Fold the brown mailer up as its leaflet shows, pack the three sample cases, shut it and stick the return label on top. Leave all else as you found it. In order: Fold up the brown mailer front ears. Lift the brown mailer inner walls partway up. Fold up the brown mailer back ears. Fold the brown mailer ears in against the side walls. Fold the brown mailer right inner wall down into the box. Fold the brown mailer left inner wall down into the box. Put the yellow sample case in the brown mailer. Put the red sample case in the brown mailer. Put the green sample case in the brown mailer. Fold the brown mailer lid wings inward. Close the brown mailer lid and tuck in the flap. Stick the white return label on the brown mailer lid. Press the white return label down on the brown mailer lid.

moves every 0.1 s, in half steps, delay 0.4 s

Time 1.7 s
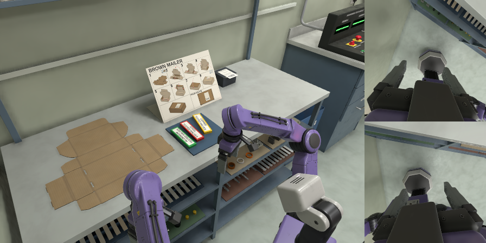C538 R542683422500600500557500582094e616666436 L475683351500600500557500582094e501663279

hold
R500498500 L500498500
R500492500e500494500 L500494500e500494500
R500486500e500486500 L500486500e500486500
R500476500e500476502 L500476500e500476500
R500470500e500468502 L500468500e500468498
R500460500e500460502 L500460500e500460498
R500454500e500454500 L500454500e500454500
R502446500e499448496 L500446500e502450502
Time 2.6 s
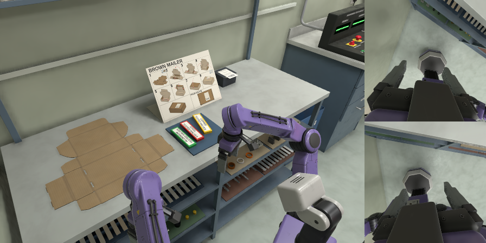C538 R542681422500600500557500582094e616664436 L475681351500600500557500582094e501661279

R502440500e501444492 L500440500e507446505
R500440500e499444492 L500440500e506446503
R500444500e499446494 L502444500e504448501
R500448500e500450498 L502448500e500450500
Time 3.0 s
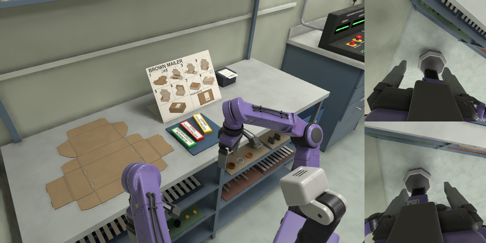C538 R542674422500600500557500582094e616656435 L475674351500600500557500582094e502653279

R500450500e500450500 L500450500e500450500
R500450500e500450500 L500450500e500450500
R500452500e500452502 L500452500e500450498
R500452500e500452502 L500452500e500450498
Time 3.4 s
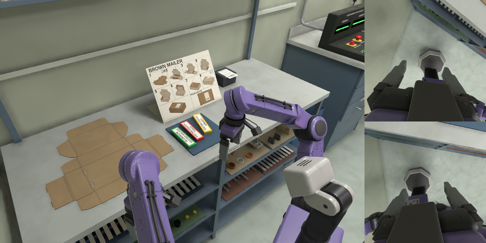C538 R542665422500600500557500582094e616648434 L475664351500600500557500582094e502646280

R500452500e500452502 L500452500e498452498
R500450500e500450500 L500450500e500450500
R500450500e500450500 L500450500e500450500
R500448500e500448498 L500448500e502448500
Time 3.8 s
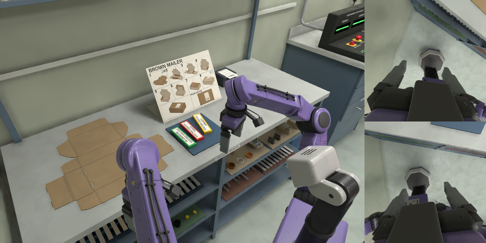C538 R542656422500600500557500582094e616639434 L475655351500600500557500582094e502637280

R500448500e500450500 L500448500e500450500
R500450498e500450500 L500450500e500450500
R500452498e500452502 L500452500e498452498
R500450500e500450500 L500450500e500450500
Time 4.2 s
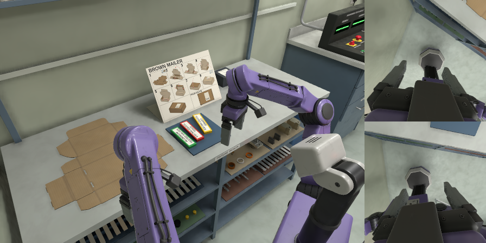C538 R542647422500600500557500582094e616630434 L475646351500600500557500582094e502628280

R500450500e500450500 L500450500e500450500
R500450500e500450500 L500450500e500450500
R500452500e500452502 L500452500e500450498
R500450500e500450500 L500450500e500450500
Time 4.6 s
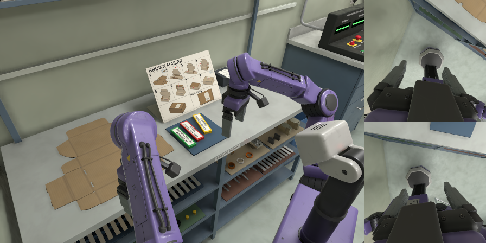C538 R542638422500600500557500582094e616621434 L475637351500600500557500582094e502619280

R500450500e500450500 L500450500e500450498
R500448500e500448500 L502448500e500450500
R502448500e500448500 L502448500e500448500
R502448500e500448500 L500448500e500448500
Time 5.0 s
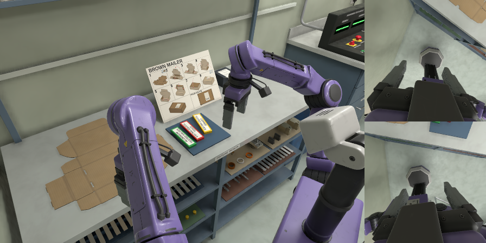C538 R542629422500600500557500582094e616612434 L475628351500600500557500582094e502610280

R500448500e500448500 L500448500e500448500
R500448500e500450500 L500448500e500450500
R500450500e500450500 L500450500e500450498
R500450500e500450500 L500450498e500450498
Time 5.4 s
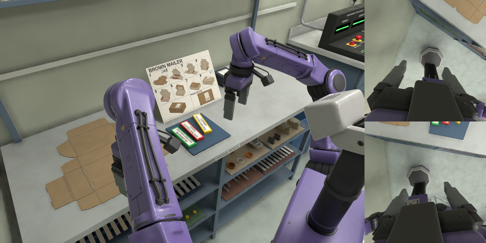C538 R542620422500600500557500582094e616603434 L475619351500600500557500582094e502601280

R500450500e500450500 L500450498e500450498
R500450500e500450500 L500450500e500450500
R500452500e500450502 L500450500e500450500
R500448500e500450500 L500448500e500448500
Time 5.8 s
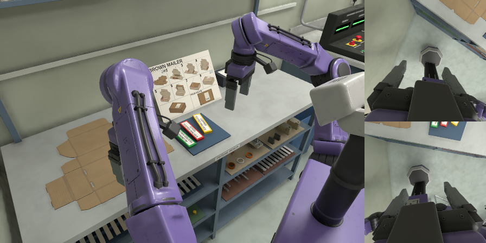C538 R542609422500600500557500582094e616592434 L475609351500600500557500582094e502589280

R500448500e500450500 L500450500e500450500
R500452500e500452502 L500452500e498452498
R500460498e501456506 L500460500e493454495
R500468500e501462510 L500468500e493460493
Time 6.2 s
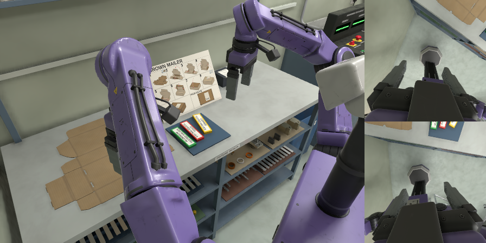C538 R542600422500600500557500582094e616583435 L475600351500600500557500582094e502580280

R500476500e501472506 L500476500e495472495
R500484500e500484502 L500484500e498484498
hold
hold
